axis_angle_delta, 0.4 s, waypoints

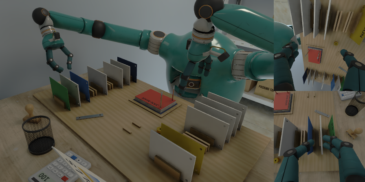R 581 -335 155, -1 58 -82, 100 1 0, 23, tips 0 -23 146, 12 17 147, -12 18 147. L 386 173 214, -17 -13 -98, 98 5 -18, 116, tips 0 68 146, 12 -65 147, -12 -66 147. Base. Camera 962 488 512, -62 -62 -48, -71 70 2

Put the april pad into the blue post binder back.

right position: 0.4 -0.5 0.0; rotation: -0.41 -0.88 -0.25 0.2; gripper: 0.8; thumb: 0.0 1.1 -0.4; index: 0.0 -0.7 -0.2; middle: 0.0 -0.8 -0.2
left position: 0.0 0.0 0.0; gripper: 11.7; thumb: 0.0 0.1 0.0; index: 0.0 0.0 0.1; middle: 0.0 0.0 0.0
base: 0.0 0.0 0.0
